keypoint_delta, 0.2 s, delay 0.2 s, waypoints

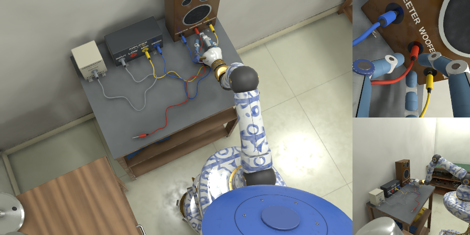R 116 1522 815, -42 20 88, 74 -49 46, 24, tips 0 -20 147, 17 10 147, -17 10 147. Base. Camera 1570, 0 96 29, 100 0 0

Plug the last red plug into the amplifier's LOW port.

R500500500496503496503499501t500499500i501501500m498501500 B501500500
